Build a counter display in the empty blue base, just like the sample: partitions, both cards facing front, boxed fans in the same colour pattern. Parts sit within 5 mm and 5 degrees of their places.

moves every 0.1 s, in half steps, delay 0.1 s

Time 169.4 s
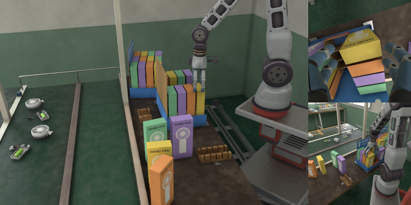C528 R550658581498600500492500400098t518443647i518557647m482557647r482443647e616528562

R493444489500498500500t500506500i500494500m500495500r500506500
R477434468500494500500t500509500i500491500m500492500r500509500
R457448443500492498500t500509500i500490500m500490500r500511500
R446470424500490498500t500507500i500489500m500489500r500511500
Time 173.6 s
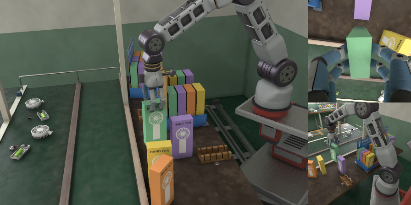C528 R497638504500600500532500405034t518475647i518525646m482525646r482475646e581542537

R505388510500504498500
R512392523500512500500
R519400539500520500500
R526412556500528500500
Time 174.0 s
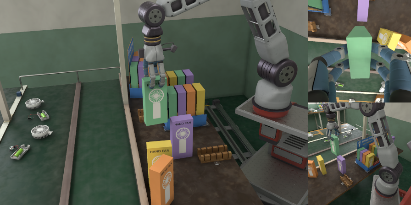C528 R500615509500600500524500403034t518475647i518525646m482525646r482475646e589538541

R534426570502534500500
R538436577502538500500
R538444577500540498500
R538448577500540498500
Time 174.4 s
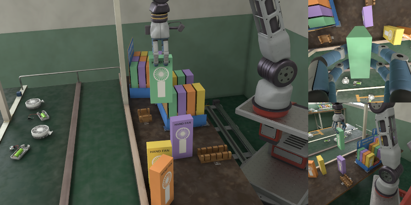C528 R507601524500600500498500400034t518475647i518525646m482525646r482475646e599532548

R538450577500538500500
R540450577500538500500
R540452577502540498500
R538460577502540498500
